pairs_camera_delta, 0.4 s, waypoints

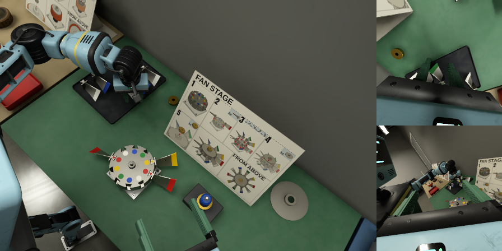R -39 178 538, -44 -79 43, 83 -18 52, 110. L -198 -99 995, -9 43 90, -99 7 -13, 40. Base. Camera 1828, 9 -45 -89

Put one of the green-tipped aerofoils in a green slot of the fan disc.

R: position x=+0 y=+0 z=+0 | L: position x=-37 y=-65 z=+50 rotation rx=+2.5 ry=-13.4 rz=-26.5 | base forward=+0 left=+0 turn_left=+0.0
